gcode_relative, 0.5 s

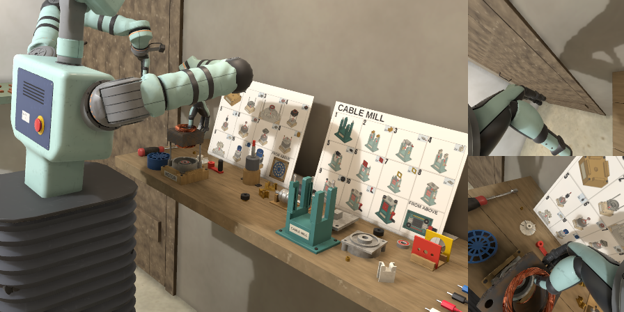R 452 1 148, -42 -5 -91, 91 2 -42, 15, tips 14 28 104, 19 55 105, 4 56 105. L 484 351 261, 0 0 -100, -56 -83 0, 81, tips 13 10 103, 18 -89 104, 3 -90 105. Base. Camera -538 -1286 612, 64 70 -32, 75 -66 6

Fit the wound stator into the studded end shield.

T1 G91 G1 X0.2 Y-0.1 Z-31.0 A0.0 B0.2 C0.0 S0.3
